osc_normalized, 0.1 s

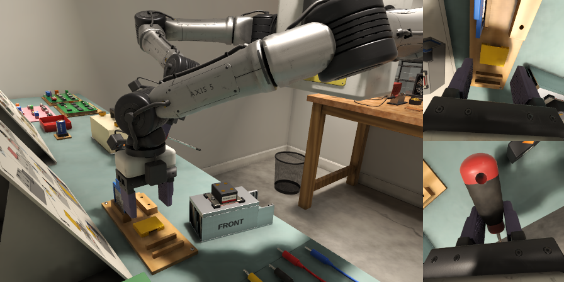R 470 -181 115, 34 -16 -93, -44 -90 -1, 31. L 615 50 69, 0 0 -100, -100 1 0, 60. Camera 826 508 368, -58 -74 -34, -80 60 3

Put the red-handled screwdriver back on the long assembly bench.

[-0.014, -0.038, -0.029, 0.030, 0.052, -0.106, 0.51, 0.000, 0.000, 0.000, 0.000, 0.000, 0.000, -0.27]
